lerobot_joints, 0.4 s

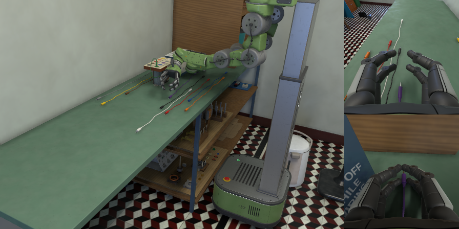R joints -15 11 38 24 71 112 -18, 560 -316 27, 13 -95 -28, -99 -13 0, 0, tips 18 -6 147, 18 7 148, -18 18 149, -18 -7 147. L joints -12 -3 67 25 70 136 -39, 501 317 92, -12 86 -49, 99 13 0, 22, tips 18 19 147, 18 -19 147, -18 -19 146, -18 19 146. Torso joints 684. Base. Camera -277 1800 742, 40 -80 -44, -89 -46 3
{"right_j1.pos": -14.9, "right_j2.pos": 10.7, "right_j3.pos": 38.3, "right_j4.pos": 24.0, "right_j5.pos": 71.3, "right_j6.pos": 112.1, "right_j7.pos": -18.5, "right_grip.pos": 0, "right_thumb_x.pos": 18.4, "right_thumb_y.pos": -6.1, "right_thumb_z.pos": 147.3, "right_index_x.pos": 18.4, "right_index_y.pos": 7.4, "right_index_z.pos": 147.7, "right_middle_x.pos": -18.4, "right_middle_y.pos": 18.3, "right_middle_z.pos": 148.6, "right_ring_x.pos": -18.4, "right_ring_y.pos": -7.4, "right_ring_z.pos": 147.4, "left_j1.pos": -12.4, "left_j2.pos": -3.2, "left_j3.pos": 66.8, "left_j4.pos": 24.8, "left_j5.pos": 70.4, "left_j6.pos": 135.6, "left_j7.pos": -39.1, "left_grip.pos": 17, "left_thumb_x.pos": 18.4, "left_thumb_y.pos": 18.9, "left_thumb_z.pos": 146.8, "left_index_x.pos": 18.4, "left_index_y.pos": -19.1, "left_index_z.pos": 146.7, "left_middle_x.pos": -18.4, "left_middle_y.pos": -19.2, "left_middle_z.pos": 146.4, "left_ring_x.pos": -18.4, "left_ring_y.pos": 18.9, "left_ring_z.pos": 146.3, "t1.pos": 683.7, "forward.pos": 0.0, "left.pos": 0.0, "turn_left.pos": 0.0}

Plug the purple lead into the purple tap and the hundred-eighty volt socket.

{"right_j1.pos": -14.6, "right_j2.pos": 10.2, "right_j3.pos": 38.5, "right_j4.pos": 24.5, "right_j5.pos": 72.0, "right_j6.pos": 111.6, "right_j7.pos": -18.1, "right_grip.pos": 2, "right_thumb_x.pos": 18.4, "right_thumb_y.pos": -9.2, "right_thumb_z.pos": 146.0, "right_index_x.pos": 18.4, "right_index_y.pos": 9.7, "right_index_z.pos": 146.3, "right_middle_x.pos": -18.4, "right_middle_y.pos": 1.8, "right_middle_z.pos": 144.0, "right_ring_x.pos": -18.4, "right_ring_y.pos": -10.7, "right_ring_z.pos": 145.9, "left_j1.pos": -12.4, "left_j2.pos": -2.7, "left_j3.pos": 66.5, "left_j4.pos": 24.5, "left_j5.pos": 70.4, "left_j6.pos": 135.6, "left_j7.pos": -39.1, "left_grip.pos": 17, "left_thumb_x.pos": 18.4, "left_thumb_y.pos": 18.4, "left_thumb_z.pos": 146.7, "left_index_x.pos": 18.4, "left_index_y.pos": -19.2, "left_index_z.pos": 146.6, "left_middle_x.pos": -18.4, "left_middle_y.pos": -19.3, "left_middle_z.pos": 146.3, "left_ring_x.pos": -18.4, "left_ring_y.pos": 18.6, "left_ring_z.pos": 146.1, "t1.pos": 683.2, "forward.pos": 0.1, "left.pos": 0.0, "turn_left.pos": 0.0}
